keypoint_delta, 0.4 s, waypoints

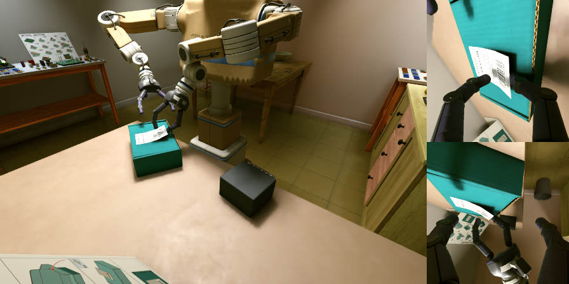R -224 336 761, 38 63 -68, 80 15 58, 120, tips 0 -69 146, 0 68 147. L -186 357 645, -52 78 -34, 76 61 22, 24, tips 0 22 147, 0 -19 147. Base. Camera 465, 1 54 84, 100 -2 0

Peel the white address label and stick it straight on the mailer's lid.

R500500500496499498503501503t500500500i500500500 L501500499497496500504502502t500499500i500499500 B500500500
